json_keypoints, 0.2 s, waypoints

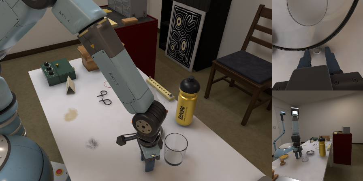R 95 -671 752, 0 0 -100, -87 -50 0, 37. Camera -351 -736 1416, 77 18 -61, 23 -97 0
{"arm": {"points": [94.9, -670.6, 872.0, 119.8, -656.3, 752.0, 70.0, -684.8, 752.0]}}

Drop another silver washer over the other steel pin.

{"arm": {"points": [94.9, -670.4, 870.9, 103.8, -665.6, 751.0, 86.5, -675.6, 750.9]}}
